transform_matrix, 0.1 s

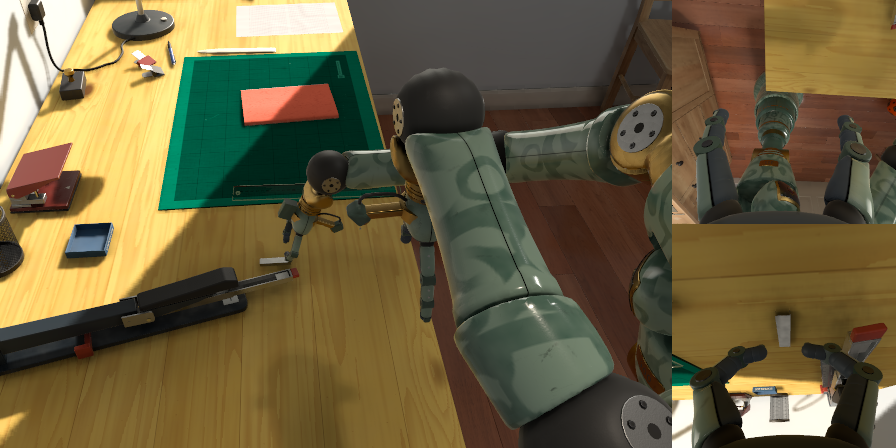R 483 -370 29, 42 1 -91, -2 100 1, 24, tips 0 -18 85, 0 18 85. L 357 -32 325, 0 0 -100, 0 -100 0, 83, tips 0 50 96, 0 -49 97. Camera 473 350 740, -8 -74 -67, -100 9 1
right matrix: -0.906 -0.015 0.422 0.483 -0.010 1.000 0.014 -0.370 -0.423 0.008 -0.906 0.029; gripper: 0.024; thumb: 0.000 -0.018 0.085; index: 0.000 0.018 0.085
left matrix: 1.000 0.001 -0.002 0.357 0.001 -1.000 0.002 -0.032 -0.002 -0.002 -1.000 0.325; gripper: 0.083; thumb: 0.000 0.050 0.096; index: 0.000 -0.049 0.097

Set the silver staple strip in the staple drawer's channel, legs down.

right matrix: -0.907 -0.014 0.422 0.483 -0.010 1.000 0.012 -0.371 -0.422 0.007 -0.907 0.026; thumb: 0.000 -0.017 0.085; index: 0.000 0.018 0.084
